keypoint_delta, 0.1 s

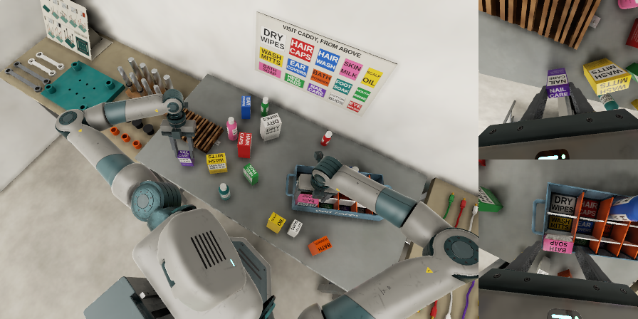R 240 973 299, 0 100 0, 99 0 -14, 91. L -263 981 495, -2 94 -34, 100 0 -6, 54. Base. Camera 1890, -3 90 43, 100 3 0

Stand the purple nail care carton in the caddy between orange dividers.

R506442489500499501500499497 L527437490496500501505500501 B500500500
